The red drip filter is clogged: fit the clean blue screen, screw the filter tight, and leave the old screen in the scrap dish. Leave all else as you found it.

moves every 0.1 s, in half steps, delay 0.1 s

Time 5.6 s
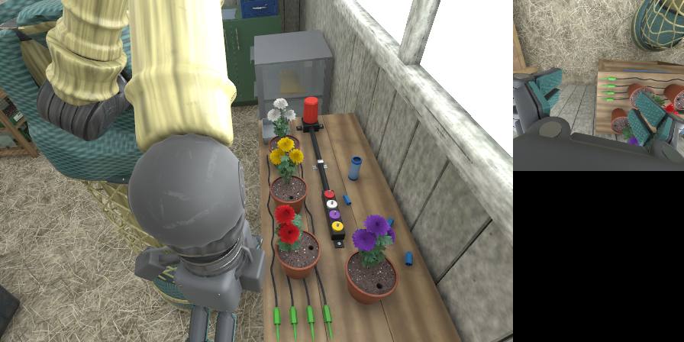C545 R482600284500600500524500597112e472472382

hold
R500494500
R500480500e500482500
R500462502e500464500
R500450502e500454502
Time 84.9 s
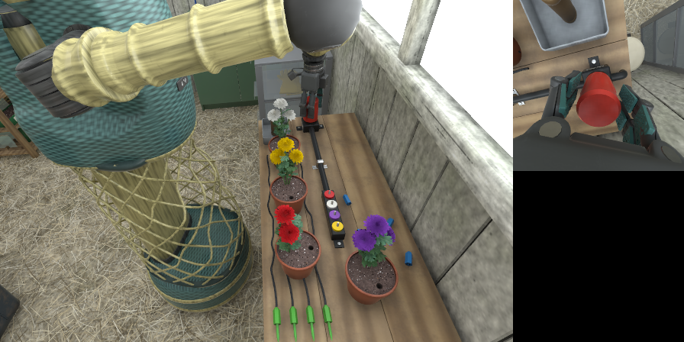C545 R537646468500600500549500587066e520535362

R500500500500500500460
R500500500500500500460
R500500500500502500490
R500500500500528500490
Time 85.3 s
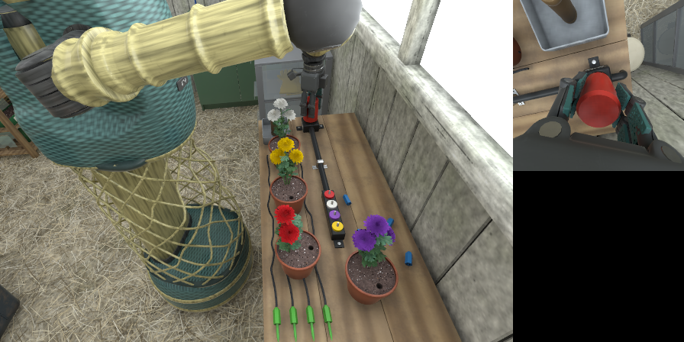C545 R537646468500600500549500587050e520535362

R500500500500570500490
R500500500500596500500
R500500500500604500500e495472516
R500500500500606502500
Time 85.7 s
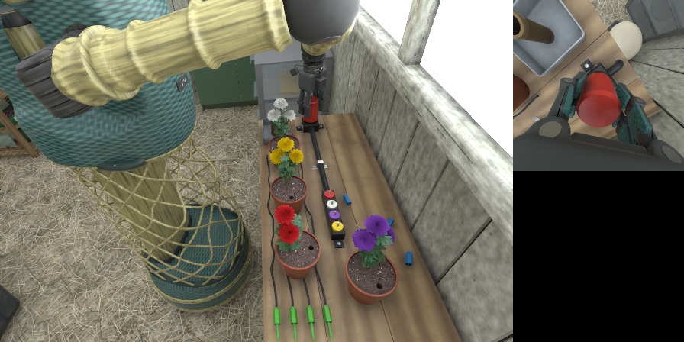C545 R537646468500600500587500550050e520533363

R500500500500606502500
R500500500500606502500
R500500500500604502500
R500500500500604502500
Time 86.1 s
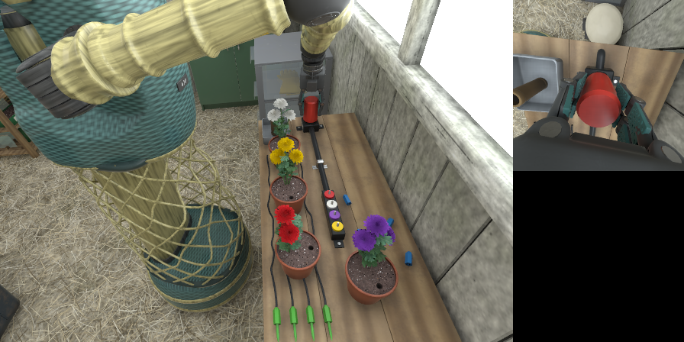C545 R537646468501600500596499473050e519527367

R500500500500606504500
R500500500500606504500
R500500500500604502500e492466525
R500500500502604500500
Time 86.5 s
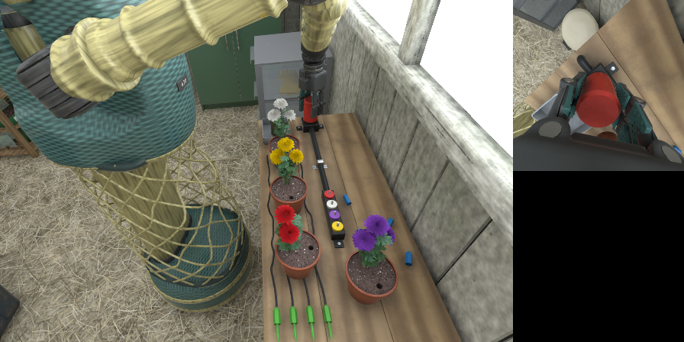C545 R537646468500600499549500413050e517521371

R500500500500606500500
R500500500500606500500
R500500500500604500500
R500500500500604500500e483458541
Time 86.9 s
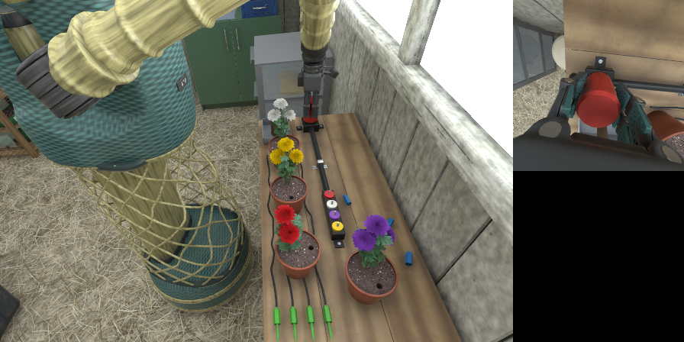C545 R537646468500600500473500404050e515513378

R500502500500606500500
R500502500500606500500
R500502500498604500500
R500502500498604500500e474456564
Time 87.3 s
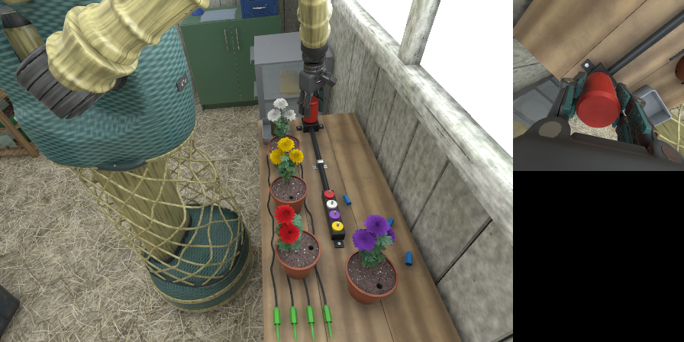C545 R537646468500600501412500452050e511504386

R500502500498604502500
R500502500498578502500
R500502500498536500500
hold
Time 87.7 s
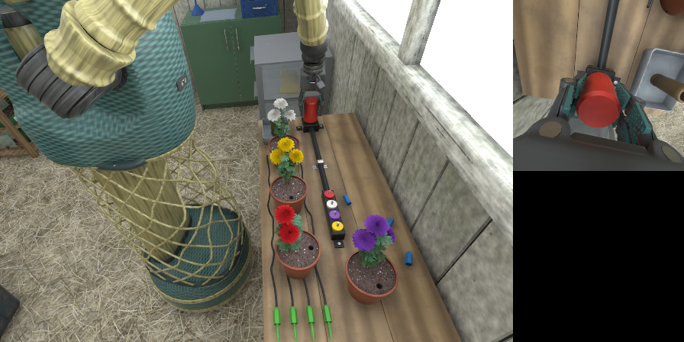C545 R537646468500600500401500514050e506496399

hold
R500500500500500500500
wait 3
R500500500500498500516
hold
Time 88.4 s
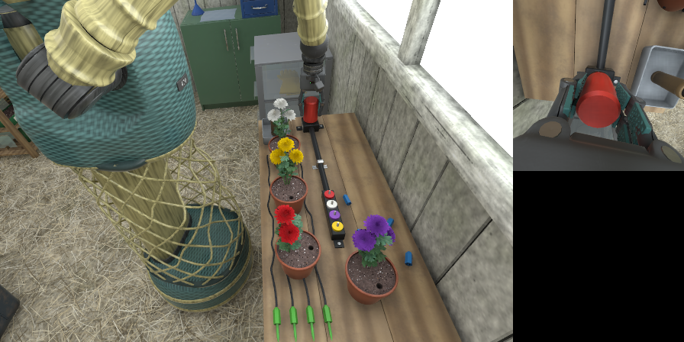C545 R537646468500600500401500515050e506495399

R500500500500500500500
hold
hold
hold
hold
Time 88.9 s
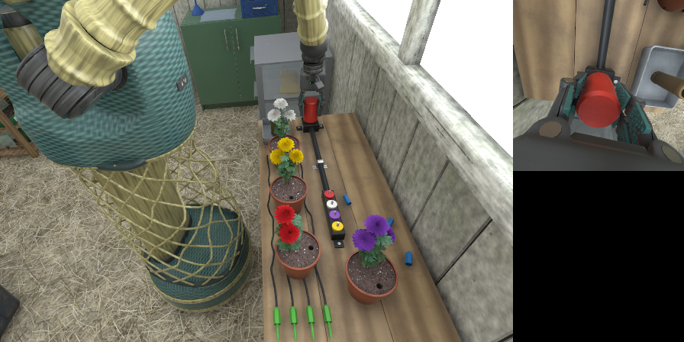C545 R537646468500600500401500515053e506495399

hold
R500500500500494500500
R500500500500458500500
R500500500500418500500
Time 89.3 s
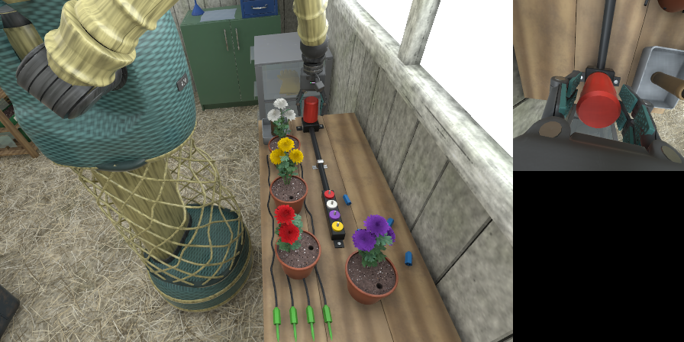C545 R537646468500600500401500513066e506496399

R500500498500400500500
R500500500500396500500
R498500500500394500500
R498500500500392500500e519540455
